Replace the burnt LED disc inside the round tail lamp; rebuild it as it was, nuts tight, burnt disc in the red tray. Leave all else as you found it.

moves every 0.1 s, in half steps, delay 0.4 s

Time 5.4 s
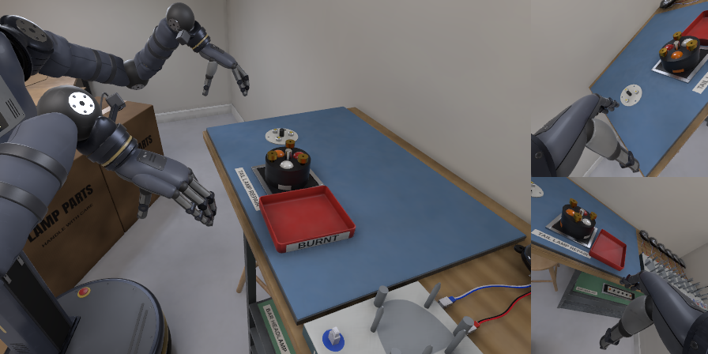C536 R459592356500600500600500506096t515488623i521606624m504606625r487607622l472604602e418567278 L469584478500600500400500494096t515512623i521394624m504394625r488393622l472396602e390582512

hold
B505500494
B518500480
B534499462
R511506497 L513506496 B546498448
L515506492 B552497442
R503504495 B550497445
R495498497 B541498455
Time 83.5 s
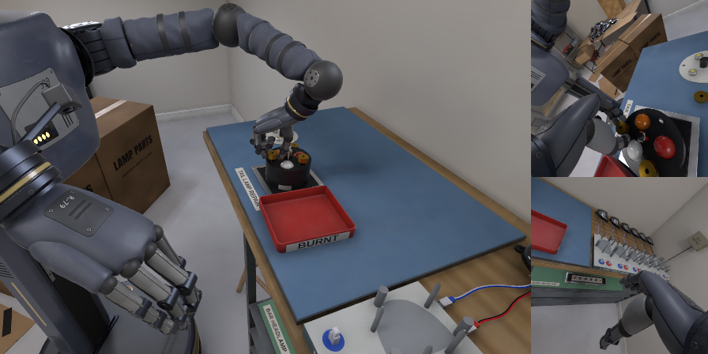C536 R465571304500600500598500482096t515488623i521606624m504606625r487607622l472604602e395553249 L503597414500600500592500462021t515472624i524436626m506436625r490460566l478461559e478535460

L500500500500486500500t502483495i498508497m499508497e497496505
L500500500500470500500r500500497l501500497
L500500500500440500500t502483495i498509497m500508497r500500497
L500498500498410499500r500500497l501499498e483502554
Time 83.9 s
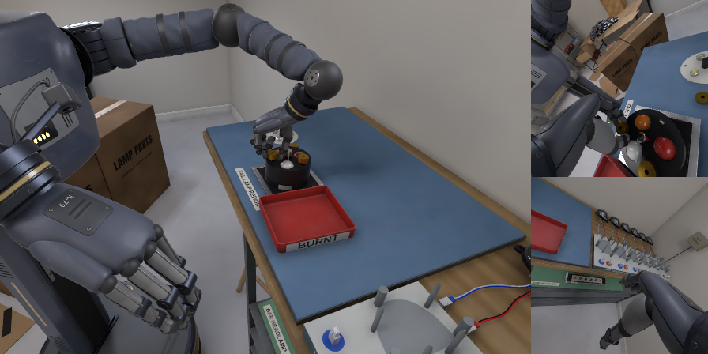C536 R465571304500600500598500482096t515488623i521606624m504606625r487607622l472604602e395553249 L503597414500600500593500463018t515471624i524438626m507437625r490460565l479461559e478536460

L499498502498394499500t501484495r500500497l500500498
L499500502500392500500e468502578
L500500500499390502500r500499497l500500498
L500498500500390500500e450494587
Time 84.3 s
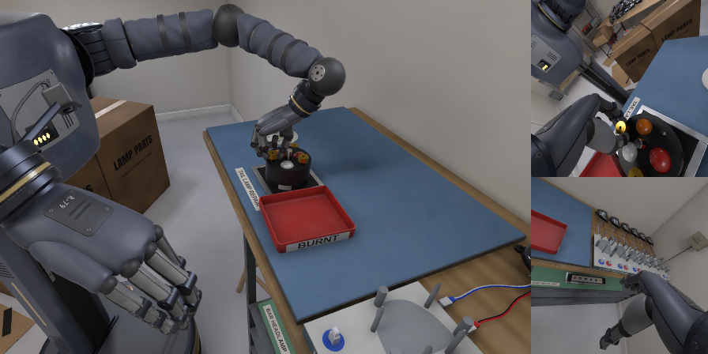C536 R465571304500600500598500482096t515488623i521606624m504606625r487607622l472604602e395554249 L503597414500600501600500496017t515470624i524439625m506438625r490460561l479461555e477536463

L499498502498390499500
L499500502498392499500t502484495r499499499l500499499e440482577
L500500500500396500500
L500498500500404500500
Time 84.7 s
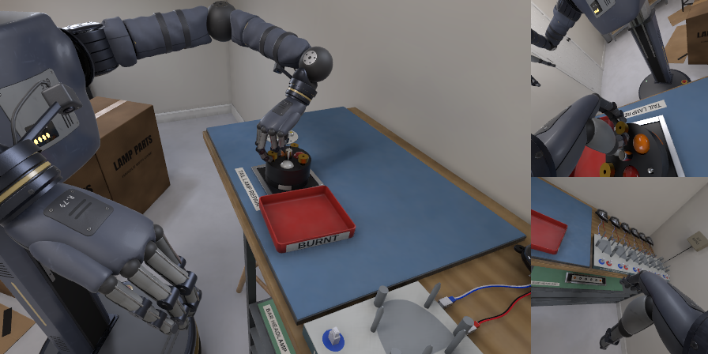C536 R465571304500600500598500482096t515488623i521606624m504606625r487607622l472604602e395553249 L503597414500600501572499569016t515469624i524439625m506437625r490460558l479460553e470536479

L500498500500414500500t503484495r500499499l500499499e462462530
L500500500500426500500e473450513
L499500502500434500500
L497500501500438500500e487472502
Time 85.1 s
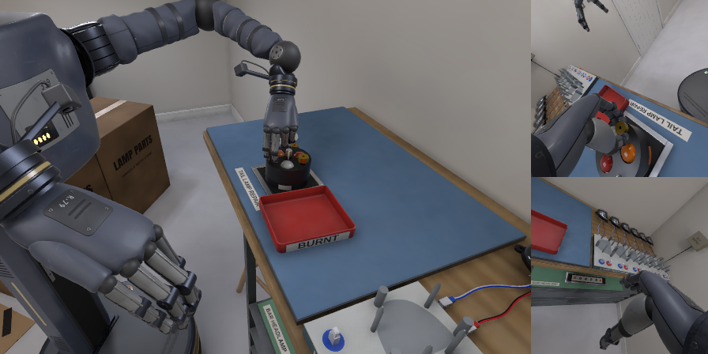C536 R465571304500600500598500482096t515488623i521606624m504606625r487607622l472604602e395554249 L503597414500600501502499600016t514469624i524439625m506437625r490459557l479459552e458533495

L498500499500440500500e495500504
L498500499500438500500e502518505
L500500500500436500500e508530502
L500500500502430501500e519538494
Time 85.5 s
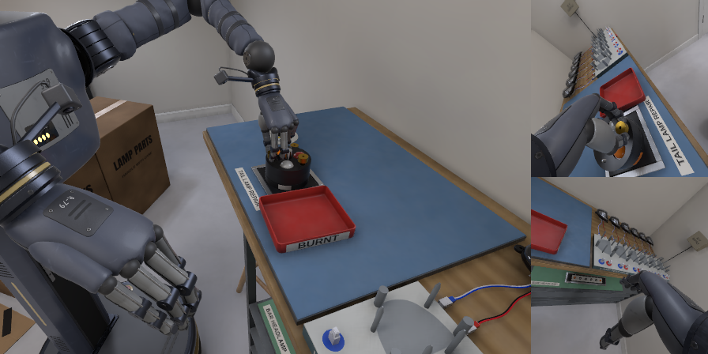C536 R465571304500600500598500482096t515488623i521606624m504606625r487607622l472604602e395553249 L503597414500600501451499587016t515469624i524439625m506437625r490458556l478459551e452524499

L500500500502414501500e535538476
L500500500500400500500
L500500500500392500500
L500500500502388501500
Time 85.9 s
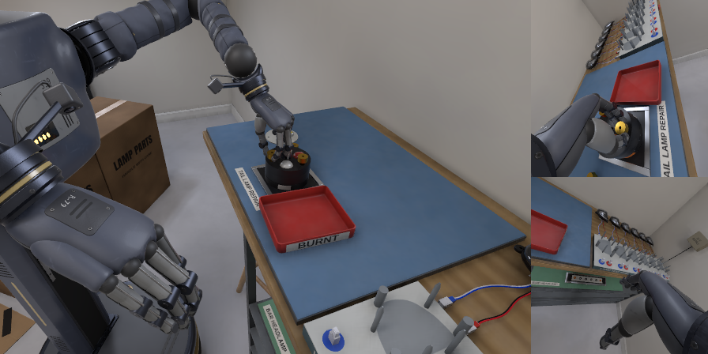C536 R465571304500600500598500482096t515488623i521606624m504606625r487607622l472604602e395553249 L503597414500600500417500556016t515469624i524439625m506437625r490458556l478459551e452527500

L500500500502388501500e562480402
L500500500502390501500
L500500500502390501500e543486405
L498500499501388503500e530466403
